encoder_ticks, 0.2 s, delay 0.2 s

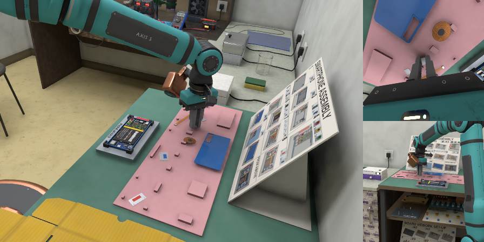R joints -38 11 101 0 68 -100, 602 420 25, 0 0 -100, -67 -75 0, 12. Camera 749 -311 523, -21 81 -55, 95 31 9
1617,2171,3199,2046,2821,907,12

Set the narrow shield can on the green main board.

1602,2078,3284,2048,2826,676,10
